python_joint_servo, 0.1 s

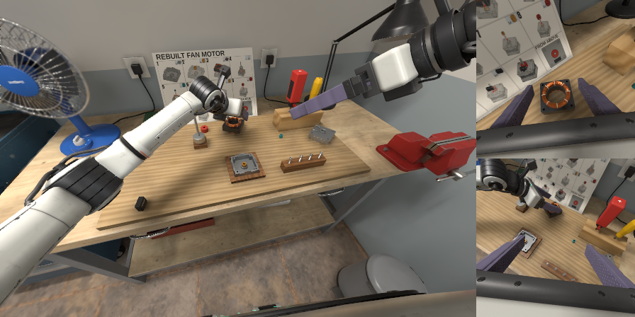R joints 95 75 -62 125 -88 74 24, 474 -233 1152, 62 35 -70, 50 -87 0, 128. L joints 71 3 -60 64 -144 62 29, 717 -62 991, 68 -32 -66, -43 -90 0, 94. Torso joints 358. Base. Camera 150 -10 1329, 69 -9 -72, -12 -99 0
right.servo_j([1.654, 1.303, -1.086, 2.186, -1.529, 1.287, 0.425])
right.gripper.move(0.128)
left.servo_j([1.232, 0.048, -1.040, 1.118, -2.505, 1.077, 0.502])
left.gripper.move(0.094)
torso.move(0.358)
base.move(0.000, 0.000, 0.000)

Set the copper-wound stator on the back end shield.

right.servo_j([1.653, 1.303, -1.086, 2.186, -1.528, 1.286, 0.424])
left.servo_j([1.234, 0.041, -1.043, 1.098, -2.519, 1.064, 0.510])
